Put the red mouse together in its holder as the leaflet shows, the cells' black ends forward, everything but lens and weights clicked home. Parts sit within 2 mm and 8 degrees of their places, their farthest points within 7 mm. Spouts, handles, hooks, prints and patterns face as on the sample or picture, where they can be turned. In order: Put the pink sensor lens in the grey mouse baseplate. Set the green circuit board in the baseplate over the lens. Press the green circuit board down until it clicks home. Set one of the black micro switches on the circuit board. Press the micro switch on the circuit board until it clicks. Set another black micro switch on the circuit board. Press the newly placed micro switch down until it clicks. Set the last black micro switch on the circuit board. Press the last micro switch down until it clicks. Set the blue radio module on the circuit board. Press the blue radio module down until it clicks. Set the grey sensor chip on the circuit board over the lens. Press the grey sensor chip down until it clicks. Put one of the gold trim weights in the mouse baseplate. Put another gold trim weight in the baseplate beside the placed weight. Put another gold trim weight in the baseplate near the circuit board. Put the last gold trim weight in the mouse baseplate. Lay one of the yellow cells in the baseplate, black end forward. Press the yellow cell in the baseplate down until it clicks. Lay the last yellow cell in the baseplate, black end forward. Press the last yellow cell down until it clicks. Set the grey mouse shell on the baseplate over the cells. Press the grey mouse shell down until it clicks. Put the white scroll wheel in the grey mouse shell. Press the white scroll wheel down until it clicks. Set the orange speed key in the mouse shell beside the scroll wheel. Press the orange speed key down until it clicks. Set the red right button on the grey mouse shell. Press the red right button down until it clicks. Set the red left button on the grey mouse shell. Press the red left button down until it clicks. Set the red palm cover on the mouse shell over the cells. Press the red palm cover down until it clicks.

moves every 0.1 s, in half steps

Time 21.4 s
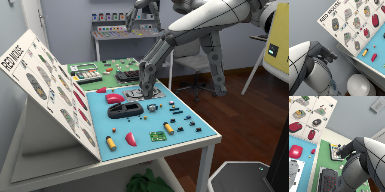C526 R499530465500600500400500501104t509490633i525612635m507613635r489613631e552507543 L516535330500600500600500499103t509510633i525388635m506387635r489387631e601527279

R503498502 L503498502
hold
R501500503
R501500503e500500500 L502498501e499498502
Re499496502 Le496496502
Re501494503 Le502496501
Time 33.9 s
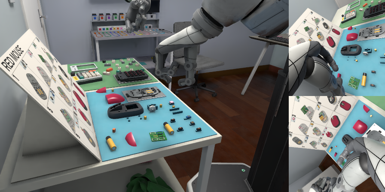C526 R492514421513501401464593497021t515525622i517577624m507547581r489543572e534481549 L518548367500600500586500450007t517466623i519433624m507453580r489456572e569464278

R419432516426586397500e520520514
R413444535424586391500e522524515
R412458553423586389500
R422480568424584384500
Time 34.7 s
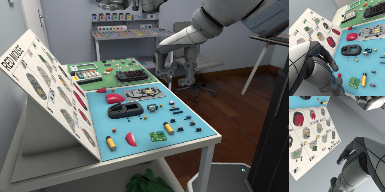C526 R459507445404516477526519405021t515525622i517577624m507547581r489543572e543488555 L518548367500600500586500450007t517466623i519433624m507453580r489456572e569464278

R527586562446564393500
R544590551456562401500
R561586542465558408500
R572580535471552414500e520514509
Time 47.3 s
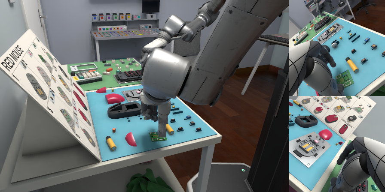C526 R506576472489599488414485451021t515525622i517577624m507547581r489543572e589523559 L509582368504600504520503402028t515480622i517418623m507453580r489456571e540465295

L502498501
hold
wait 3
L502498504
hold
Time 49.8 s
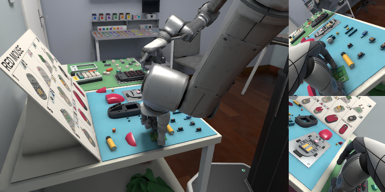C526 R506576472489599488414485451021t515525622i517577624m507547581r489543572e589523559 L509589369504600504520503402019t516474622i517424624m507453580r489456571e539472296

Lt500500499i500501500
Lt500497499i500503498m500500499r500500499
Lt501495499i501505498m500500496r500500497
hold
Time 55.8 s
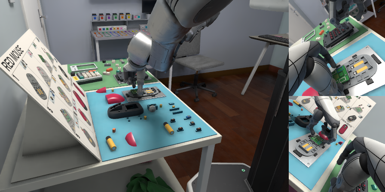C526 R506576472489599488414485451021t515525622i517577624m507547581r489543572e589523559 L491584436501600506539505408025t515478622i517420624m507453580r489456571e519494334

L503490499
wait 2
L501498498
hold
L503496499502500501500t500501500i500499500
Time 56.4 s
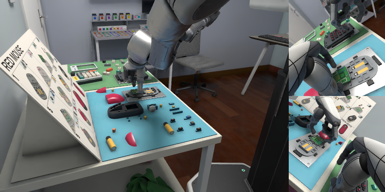C526 R506576472489599488414485451021t515525622i517577624m507547581r489543572e589523559 L491583436501600506539505408025t515478622i517420624m507453580r489456571e518493334

L499488506503500499500t499505501i500495501
L495482516504500498500t498508505i499492505
L489480531507502495500t498509508i500490508
L484484539510502494500t497510509i500492509
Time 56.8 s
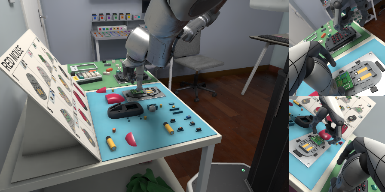C526 R506576472489599488414485451021t515525622i517577624m507547581r489543572e589523559 L490580440503599510538508408037t513486627i516412629m507453580r489456571e517492336

L484490539512502495500t498506506i500493506
L487494534509502496500t499505503
L492496518t500501501
L499498506503500499500t500499500
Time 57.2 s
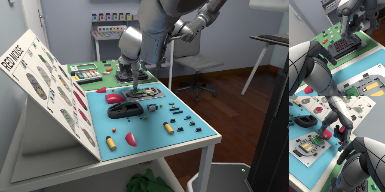C526 R506576472489599488414485451021t515525622i517577624m507547581r489543572e589523559 L487579448506599515537512408047t512493634i516405635m507453580r489456571e515491342

Lt500500501
Lt500501500
hold
L502502497
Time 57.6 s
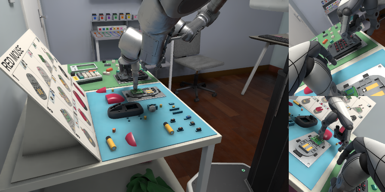C526 R506576472489599488414485451021t515525622i517577624m507547581r489543572e589523559 L487579448507598516538512408048t511493634i516405635m507453580r489456571e515491342

L502506497
L502508497
L502510497
L504516498
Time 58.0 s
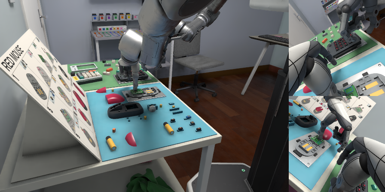C526 R506576472489599488414485451021t515525622i517577624m507547581r489543572e589523559 L487580447507598516538512408048t511493634i516405635m507453580r489456571e515492342

L504522498
L504528498
L503532499t500500501
hold
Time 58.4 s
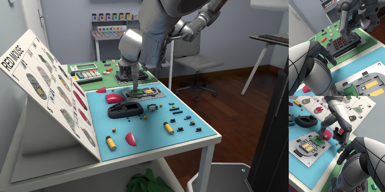C526 R507576472489599488414484451021t515525622i517577624m507547581r489543572e589523559 L487581447507599514537510408048t511493633i516405635m507453580r489456571e514491344

hold
R498500499
hold
Lt500497499i500503498
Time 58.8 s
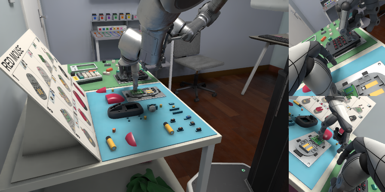C526 R507576472489599488414484451021t515525622i517577624m507547581r489543572e589523559 L487581448507599512538509408048t511493633i516405635m507453580r489456571e514490345

L503520495t501494495i500506495
L503504495t502491492i500509492
L504476498t503489490i501509490
L508444493t503489493i501509493
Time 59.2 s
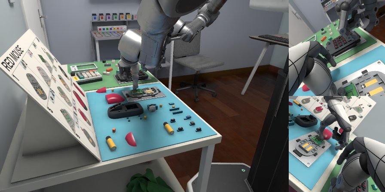C526 R506576472489599488414485451021t515525622i517577624m507547581r489543572e589523559 L487581447507599514538510408034t514484626i516415627m507453580r489456571e514491343

L520428473t502490497i501509497e501458454
L531434454502498501500i501510500e506452441
L543448430t501496500i501511500e521464424
L551462412498498499500t500497500i501511500e534474413
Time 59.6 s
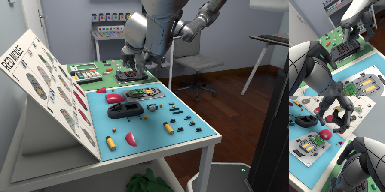C526 R507576472489599488414484451021t515525622i517577624m507547581r489543572e589523559 L492567438506599516539512409018t515475622i518427624m507453580r489456571e517483330

L555476400498496499500t501497500i501505500e545478406
L559486398t501495500i501505500
L562496397498498499500t501492500
L562502397497498498500t501495500
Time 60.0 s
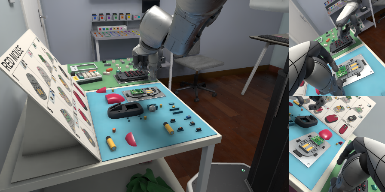C526 R506576472489599488414485451021t515525622i517577624m507547581r489543572e589523559 L502563420505599515540512409011t516471622i519434624m507453580r489456571e529480309

L558512404497498498500t501495500
L553524413497498498500t500498499i500502499
L546540425t501492498i501508497m500500498r500500498
L539552432499498497500t500498500i499500500m500500501r500501500
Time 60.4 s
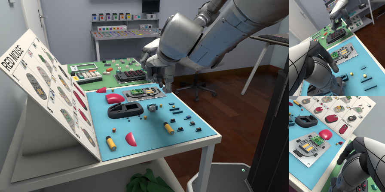C526 R507576472489599488414485451021t515525622i517577624m507547581r489543572e589523559 L515568399505599513542510410002t517464622i519438623m507453579r489456571e543480295

L533554443498498499500t500495499i500503499m499500500r500500499
L530550453498498499500t500502501i499496502m500500502r500500501
L522538466
L515524478
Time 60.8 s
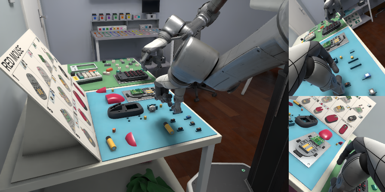C526 R506576472489599488414485451021t515525622i517577624m507547581r489543572e589523559 L520579388505599513544509410001t518462622i519437624m507453580r489457571e553486289

L509512489
hold
hold
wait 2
L502498501
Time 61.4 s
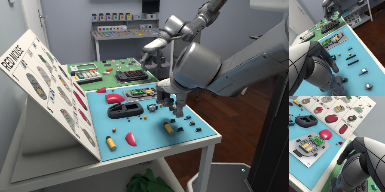C526 R506576472489599488414485451021t515525622i517577624m507547581r489543572e589523559 L521580387506599513544509410002t517463622i519436624m507453581r489456571e554486289

L502498504
hold
L501498503
hold
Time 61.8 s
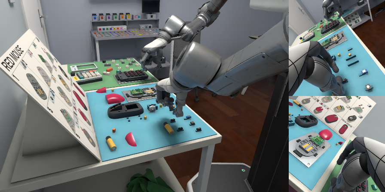C526 R506576472489599488414485451021t515525622i517577624m507547581r489543572e589523559 L521580387506599513544509410002t517463622i519436624m507453581r489456571e554487289

hold
L503504499
L503512499
L502520501
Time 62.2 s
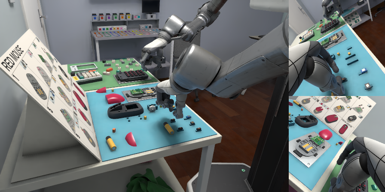C526 R506576472489599488414485451021t515525622i517577624m507547581r489543572e589523559 L521582387506599513544509410002t517463622i519436624m507453581r489456571e554488289

L502524501
L502524501
L503522499499498502500
L504514500
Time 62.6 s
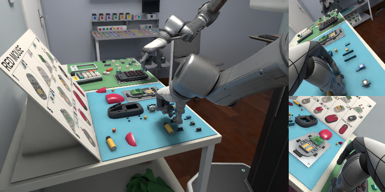C526 R506576472489599488414485451021t515525622i517577624m507547581r489543572e589523559 L521587387505599512544509411002t517463622i519436624m507453581r489456571e555492290

L502508501
L502502501
hold
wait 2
Lt500497500i500504500
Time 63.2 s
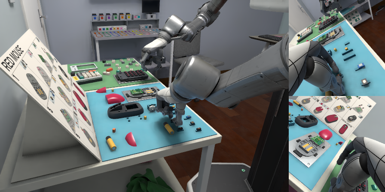C526 R506576472489599488414485451021t515525622i517577624m507547581r489543572e589523559 L521588387505599512544509411002t517463622i519436624m507453581r489456571e556493290

Lt501496500i501505500
L501498498t501495500i501506500
Lt501495500i501506499
Lt501496500
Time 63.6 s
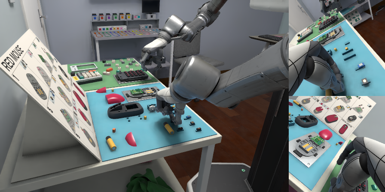C526 R506576472489599488414485451021t515525622i517577624m507547581r489543572e589523559 L521588387505599512544509411000t518458622i520442624m507453581r489456571e556493290

Lt500499500
Lt500498499i500503498m500500498r500500499
Lm500500497r500500498
Lt500497499m500500496r500500497
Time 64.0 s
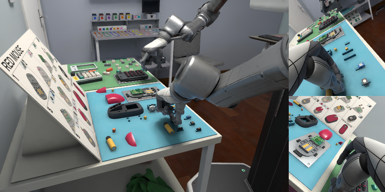C526 R506576472489599488414485451021t515525622i517577624m507547581r489543572e589523559 L521588387505599512544509411000t518459623i519443624m507453578r489456570e556493290

Lr500500497
hold
Lm500500498r500499498
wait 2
L502494501
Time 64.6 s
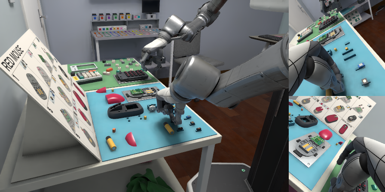C526 R506576472489599488414485451021t515525622i517577624m507547581r489543572e589523559 L521587387505599512544509411000t518458623i519443624m507453575r489455566e556493290

L499488506
L489478519
L479470536
L464462558
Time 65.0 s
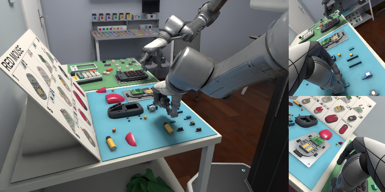C526 R506576472489599488414485451021t515525622i517577624m507547581r489543572e589523559 L518583392505599512544509411000t518458623i519443624m507453575r489455566e552491292

L452462576e424486551
L443468587e417492568
L439478594500498500500e419498576
L440488597
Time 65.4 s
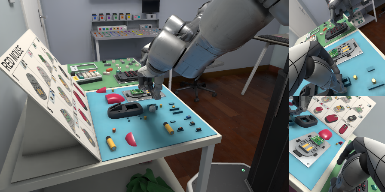C526 R506576472489599488414485451021t515525622i517577624m507547581r489543572e589523559 L505577411506599512545509411000t518458623i519443624m507453575r489455566e536490305

L441496595
L441502591
L444506585
L453510574
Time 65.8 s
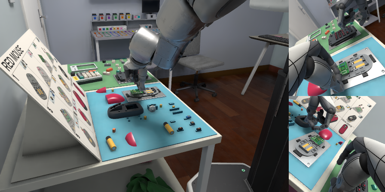C526 R506576472489599488414485451021t515525622i517577624m507547581r489543572e589523559 L493578430506599512545508411000t518458623i519443624m507453575r489455566e523491323

L460514562501498503500
L472512544
L482506527
L492502509
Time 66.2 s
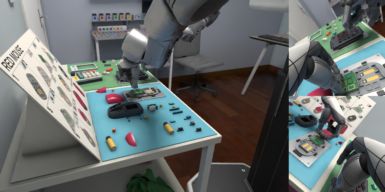C526 R506576472489599488414485451021t515525622i517577624m507547581r489543572e589523559 L487581439505599512545508411000t518458623i519443624m507453575r489455566e518494335

hold
hold
hold
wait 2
L502498497
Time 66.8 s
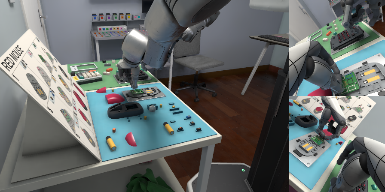C526 R506576472489599488414485451021t515525622i517577624m507547581r489543572e589523559 L487581439505599512546509411000t518458623i519443624m507453575r489455566e518494335

L503498495
hold
hold
hold
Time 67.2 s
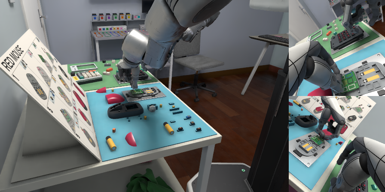C526 R506576472489599488414485451021t515525622i517577624m507547581r489543572e589523559 L487581439505599512546509411000t518458623i519443624m507453575r489455566e519494334

L503502499
L502506501
L502510501501500498500
L501510498
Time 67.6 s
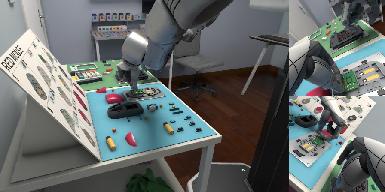C526 R506576472489599488414485451021t515525622i517577624m507547581r489543572e589523559 L487583439505599513546509411000t518458623i519443624m507453575r489455566e519495335

L501508498
L501504498
L503500499
hold
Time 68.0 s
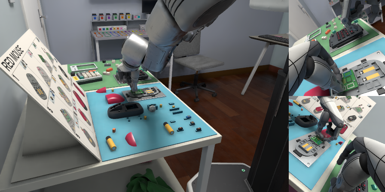C526 R506576472489599488414485451021t515525622i517577624m507547581r489543572e589523559 L487584439505599513546509411000t518458623i519443624m507453575r489455566e519496335

hold
hold
Lt500498499i500501500
Lt500500499i500501500
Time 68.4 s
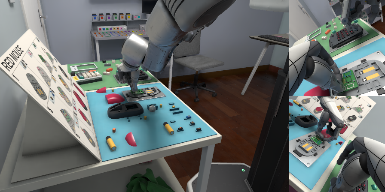C526 R506576472489599488414485451021t515525622i517577624m507547581r489543572e589523559 L487584439505599513546509411000t518458623i519443624m507453575r489455566e519496335

Lt500501500i500499500
hold
Lt500502501i500498500
Lt499504500i499495500m500500502r500501502
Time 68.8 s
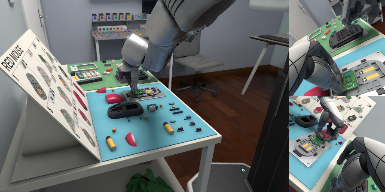C526 R506576472489599488414485451021t515525622i517577624m507547581r489543572e589523559 L487584439505599513546509411000t518460623i519441624m507453575r489455566e519496335

Li499494500r500501504
Lm499501504
Lm499500502r500500503
Lm499500502
L501496498m500500502
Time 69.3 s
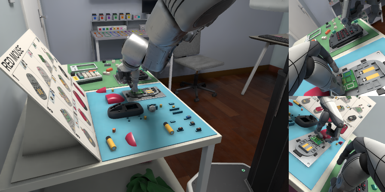C526 R506576472489599488414485451021t515525622i517577624m507547581r489543572e589523559 L487584439505599513546509411002t517463622i519436624m507453579r489456571e519496335

L501492498
L503490499m500500501
L503490499
L501490498
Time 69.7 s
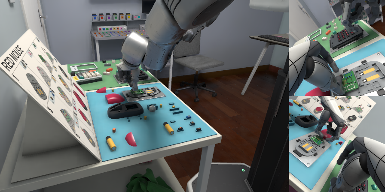C526 R506576472489599488414485451021t515525622i517577624m507547581r489543572e589523559 L487583439505599513546509411002t517463622i519436624m507453580r489456571e519495335

hold
hold
hold
L502498501503502502500
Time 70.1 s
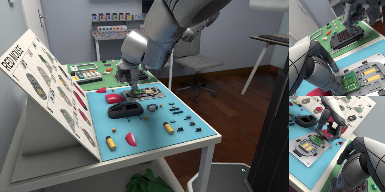C526 R506576472489599488414485451021t515525622i517577624m507547581r489543572e589523559 L487582439505599513546509411002t517463622i519436624m507453580r489456571e519494335

L502496504507504504500
L500496507510508506500
L499500509512510507500
hold
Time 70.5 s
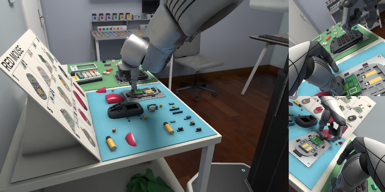C526 R506576472489599488414485451021t515525622i517577624m507547581r489543572e589523559 L486582441502598520540517410002t517463622i519436624m507453580r489456571e520498334

L502504501
L503510499
L503516499
L501518498
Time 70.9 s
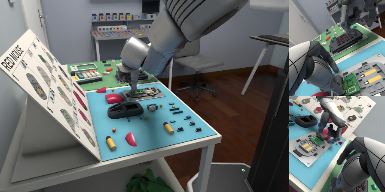C526 R507576472489599488414485451021t515525622i517577624m507547581r489543572e589523559 L486583441502598520540518410001t518462621i519436624m507453580r489456571e521499334

L501524498
L503530499
L502532501
Lt499504505
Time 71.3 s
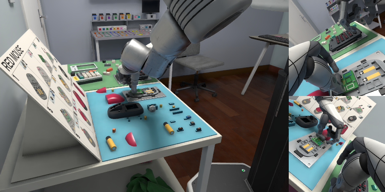C526 R507576471489599488414484451021t515525622i517577624m507547581r489543572e589523559 L486585440502598520540518410000t519459617i519436624m507453580r489456571e522501335

Lt499506506
Lt498507507
Lt498508508
Lt498509508
L502528504t498510509
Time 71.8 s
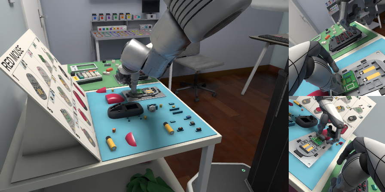C526 R507576471489599488414485451021t515525622i517577624m507547581r489543572e589523559 L486585441502598520540518410000t518459617i519436624m507453580r489456571e521500335

L502530504
Lt497511509
hold
Lt497512509
hold
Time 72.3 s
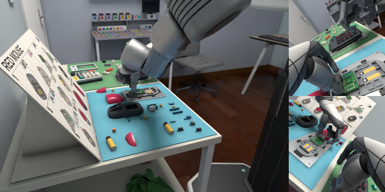C526 R507576472489599488414485451021t515525622i517577624m507547581r489543572e589523559 L486585441502598520540518410000t518460618i519436624m507453580r489456571e521500335

Lt497513509
hold
hold
L502522501t497513510
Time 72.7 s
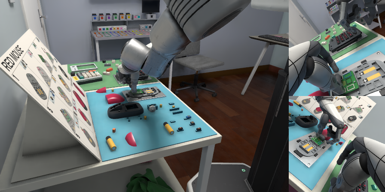C526 R507576472489599488414485451021t515525622i517577624m507547581r489543572e589523559 L486585441502598520540518410000t518461618i519436624m507453580r489456571e521500335

L502510501t497514510
L502488501
L505466496t497514507
L513446482
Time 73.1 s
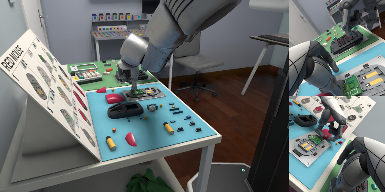C526 R506576472489599488414485452021t515525622i517577624m507547581r489543572e589523559 L486579441502598520540517410012t515473628i519436624m507453580r489456571e520497334

L524432466t500498499e498446455
L538442441498498499500t502490496e510448439
L548456424t502489495
L553470413498498496500
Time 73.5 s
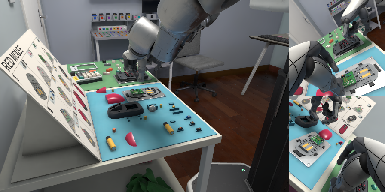C526 R507576472489599488414485451021t515525622i517577624m507547581r489543572e589523559 L494568428502598519541516410004t517465624i519436624m507453580r489456571e523488320

L556478407498498496500t501497498
L559488402497498498500
L561494402497498498500
L560500403498498496500
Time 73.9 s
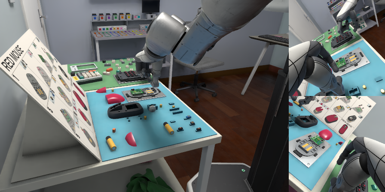C526 R506576472489599488414485451021t515525622i517577624m507547581r489543572e589523559 L506566408503599517543514411002t517463623i519436624m507453580r489456571e536483302

L559504405496498495500
L556512410495498497500
L552522417497498498500
L545534427497498498500
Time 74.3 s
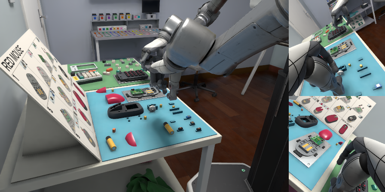C526 R506576472489599488414485451021t515525622i517577624m507547581r489543572e589523559 L517569389504599515545511411002t517463623i519436624m507453580r489456571e551480289

L541544433
L536546442
L532544449498498499500
L524532463
